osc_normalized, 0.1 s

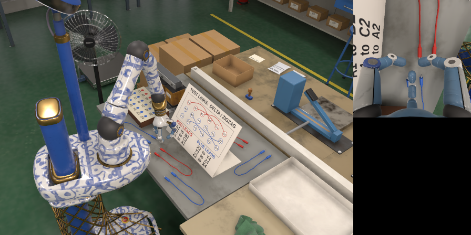R 334 151 53, 2 -28 -96, -100 0 -2, 28, tips 0 -22 133, 19 11 133, -19 11 133. Base. Camera -17 -1140 1359, 23 72 -65, 95 -30 1

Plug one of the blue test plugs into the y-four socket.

[-0.038, 0.115, -0.014, 0.078, 0.035, 0.185, 0.61, 0.000, 0.000, 0.000, 0.000, 0.000, 0.000, 0.000, 0.000, 0.000, 0.000, 0.000, 0.000]
